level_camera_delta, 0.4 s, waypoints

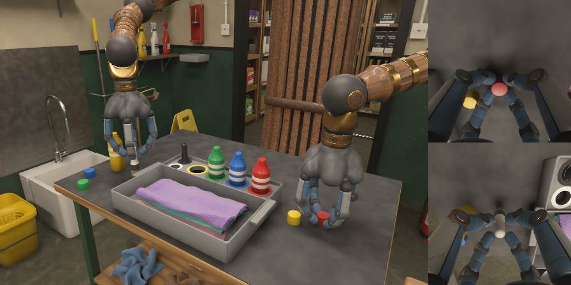R -241 344 800, 0 100 0, 19 0 -98, 32, tips 0 -25 179, 26 0 179, 0 27 179, -26 0 179. L 252 408 567, 0 100 0, 98 0 18, 24, tips 0 21 179, 22 0 179, 0 -22 179, -22 0 179. Base. Camera 428, 0 37 93, 100 0 0

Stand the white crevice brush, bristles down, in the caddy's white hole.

R500500500500500500484t500509500i491500500m500492500r509500500 L500500500500500500485t501491495i488499494m499511495r511500494 B500500500
